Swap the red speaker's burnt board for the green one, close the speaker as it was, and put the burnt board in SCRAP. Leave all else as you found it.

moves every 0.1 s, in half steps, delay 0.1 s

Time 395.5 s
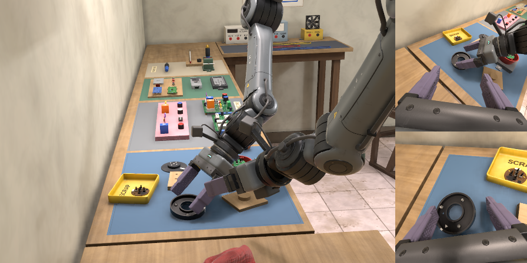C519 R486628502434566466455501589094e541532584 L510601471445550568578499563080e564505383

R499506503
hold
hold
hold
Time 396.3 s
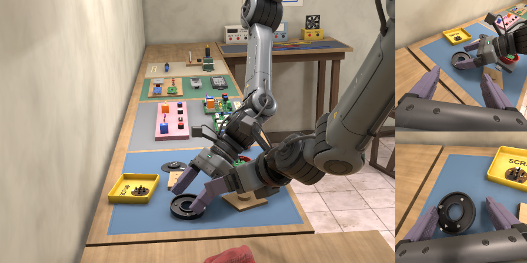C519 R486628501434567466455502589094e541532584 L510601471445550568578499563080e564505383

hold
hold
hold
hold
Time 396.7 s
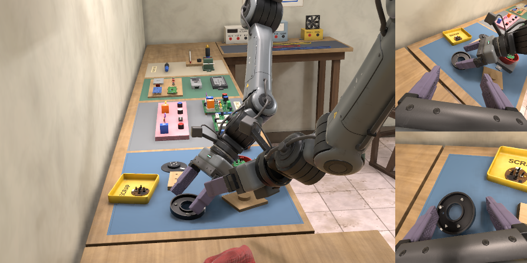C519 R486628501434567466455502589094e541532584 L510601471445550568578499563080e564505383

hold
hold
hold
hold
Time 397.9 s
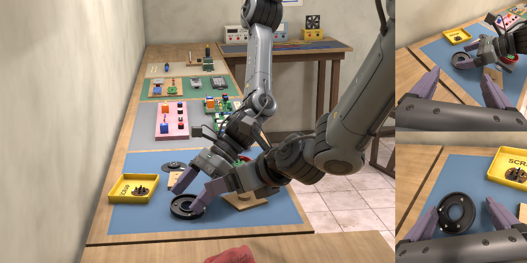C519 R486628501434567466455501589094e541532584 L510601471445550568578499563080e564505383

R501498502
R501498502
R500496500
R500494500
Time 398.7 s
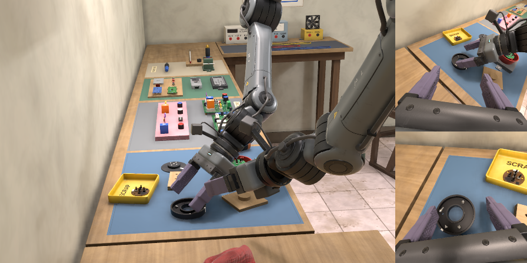C519 R486625502434567467455500589094e540531585 L510601470445550568578499563080e564505383

R500480500
R500478500
hold
R500496500
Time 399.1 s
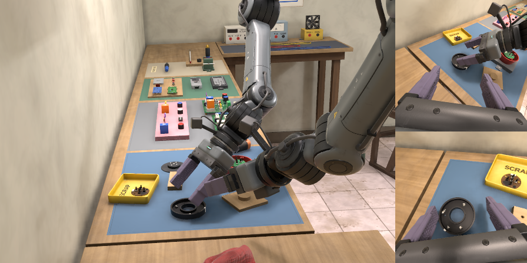C519 R486621502434567467455500589094e539530588 L510601471445550568578499563080e564505383

hold
hold
R504500500498482501460
R511498500496460501460
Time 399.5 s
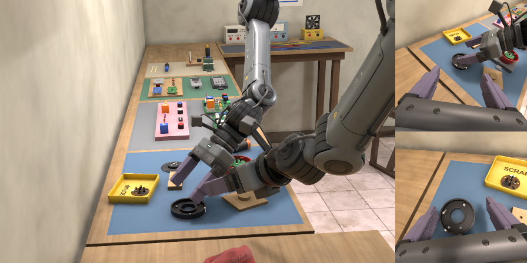C519 R487621501434567465454500589094e538530590 L510601470445550568578499563080e564505383

R513498506496450501460
R517498504498446501500
R520498503496444501460
R521498505496444501460
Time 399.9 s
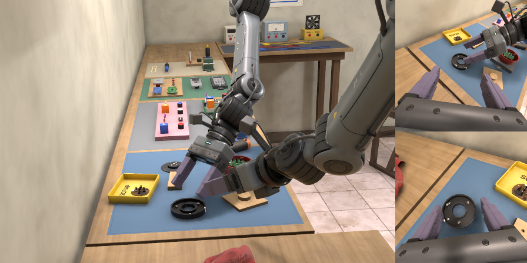C519 R490621502454565439421501561054e531523598 L510601470445550568578499563080e564505383

R522498506496444501463
R520496507496444501500
R520498507496444501500
R520502507496446501500
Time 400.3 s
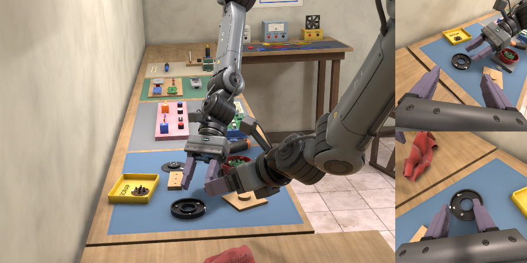C519 R495620504479563425404501528031e523516600 L510601471445550568578499563080e564505383

R518512508498454501500
R516522507498462501500
R510524503498478501500
R503518501
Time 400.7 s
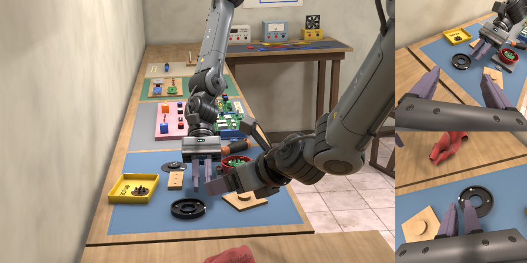C519 R498624505503561421400500496017e519515594 L510601470445550568578499563080e564505383

R500512500
R498508501
R499506498
R502506499
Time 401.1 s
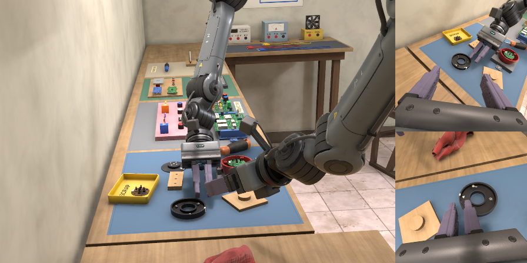C519 R498626505504561421400500496017e519516592 L510601471445550568578499563080e564505383

hold
hold
hold
R500498500500500500524
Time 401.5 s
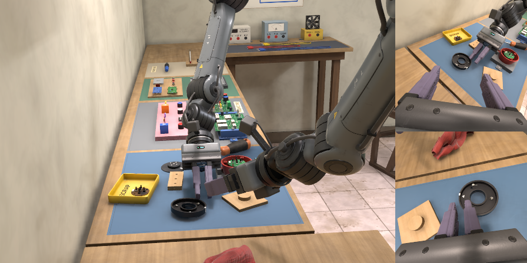C519 R498626505503561421400500496017e520517592 L510601471445550568578499563080e564505383

R500492500
R497484497500498500500
R493478492
R482484477498494501500
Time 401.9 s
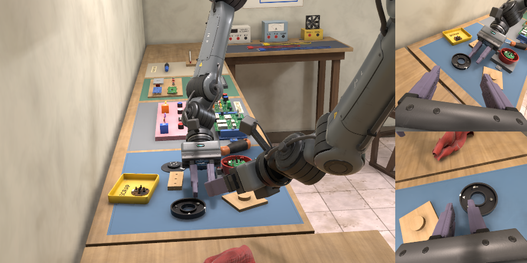C519 R498624505504561421400500495041e518515593 L510601471445550568578499563080e564505383

R473494463497488499500
R470500456497486499500
R470500456496488500500
R471500458496488500500
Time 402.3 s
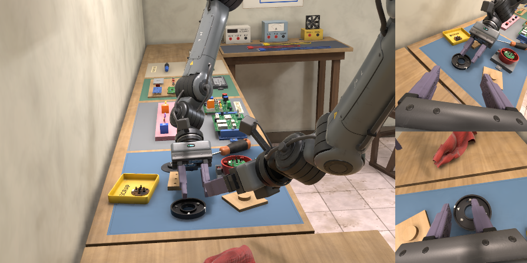C519 R492623497511559420401500487041e516516581 L510601470445550568578499563080e564505383

R471502458497486499500
R473506463498488501500
R480512471498492501500
R490510485
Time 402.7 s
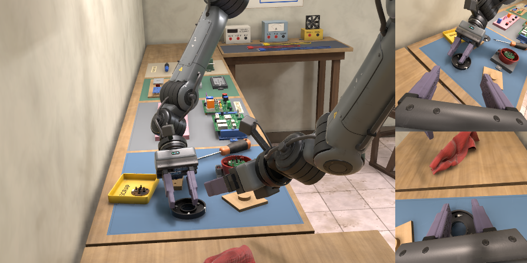C519 R486623489518557420402500478041e520519562 L509601470445550568578499563080e564505383

hold
hold
R499500503500500500500
hold
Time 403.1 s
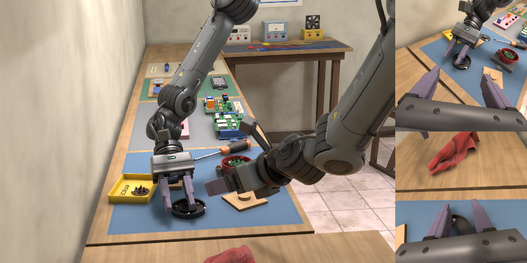C519 R485624487519557420403500477041e522520559 L510601471445549568578499563080e564505383

hold
R497506503504512500500
R495510504507522502500
R496508506505516502500
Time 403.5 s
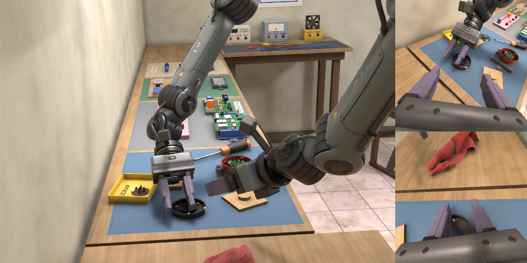C519 R485625487514559420402501483041e519519565 L510601470445550568578499563080e564505383

R500506500
R501506497
hold
R500504504
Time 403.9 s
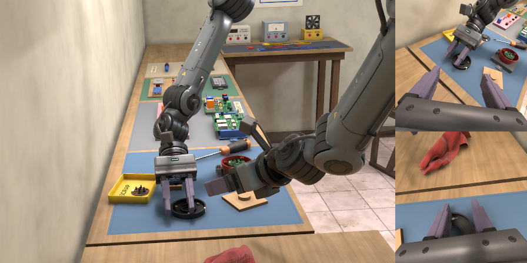C519 R485626487510560420401500487041e520520565 L510601470445550568578499563080e564505383

hold
R499502503
hold
R499500503
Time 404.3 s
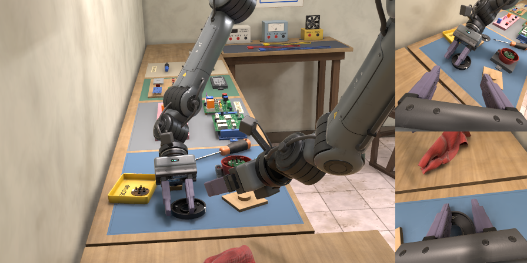C519 R485627488510560420401500487041e521520564 L510601470445550568578499563080e564505383

R499500503
R497500503
R499500503
hold
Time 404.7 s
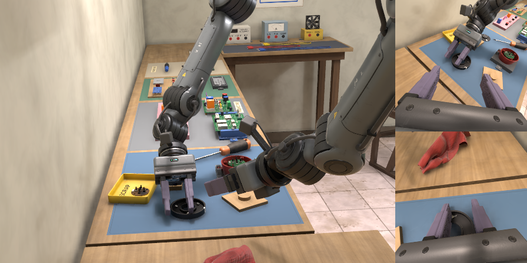C519 R485627489510560420401500487041e520520565 L510601470445550568578499563080e564505383

hold
hold
hold
hold
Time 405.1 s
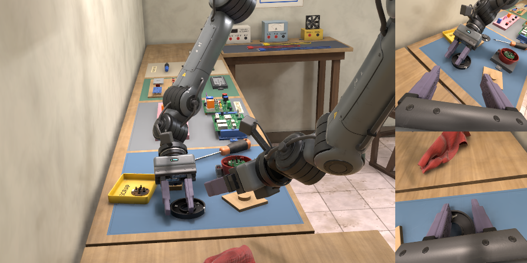C519 R485627489510560420401500487041e520520565 L510601471445550568578499563080e564505383

hold
hold
R503498501
R505498502
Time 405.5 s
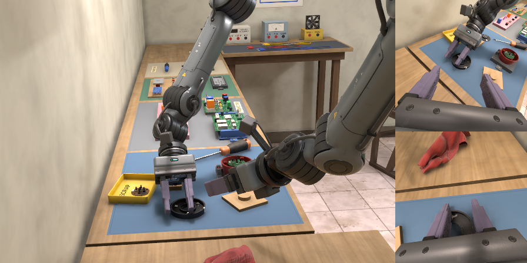C519 R485627489510560420401500487041e520520565 L510601470445550568578499563080e564505383

R505500502
R504502500502500499500
R503506501504500500500
R499504503504500500500
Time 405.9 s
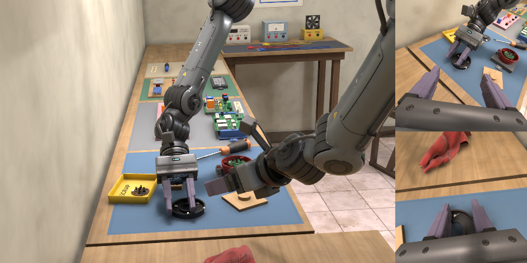C519 R486627489510561421401500487041e520520567 L510601470445550568578499563080e564505383

R499502503
R498502501503500501500
hold
R497500499502500499500
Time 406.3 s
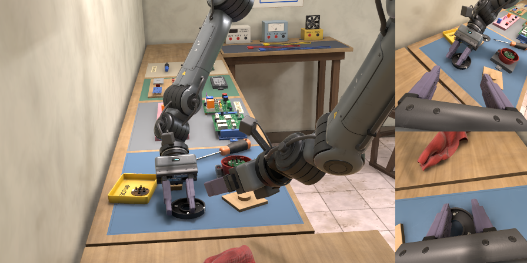C519 R486628489510563423401500487041e519519567 L510601471445550568578499563080e564505383

R494500502502500499500
R494500502503500501500
R496500501503500501500
R496500501
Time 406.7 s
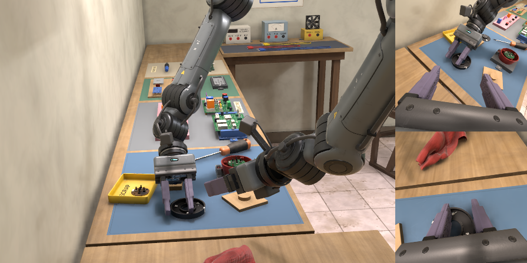C519 R485628490510564424401500487041e518519566 L510601471445550568578499563080e564505383

R494500502
hold
hold
hold
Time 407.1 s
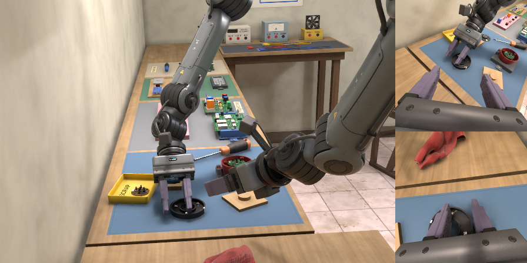C519 R484628490510564424401500487041e519519566 L510601471445550568578499563080e564505383

hold
hold
R503500501499502498500
R504500500497504499500
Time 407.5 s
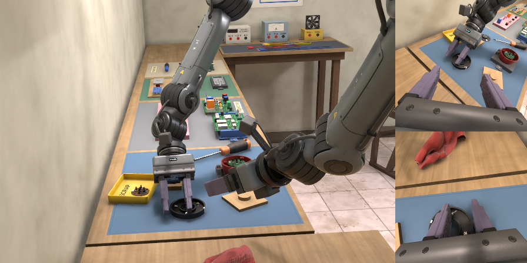C519 R484628490510564424401500487041e519519566 L510601471445550568578499563080e564505383

R504498500493512498500
R503498501489520498500
R501500504487524501500
R498498501488526503500
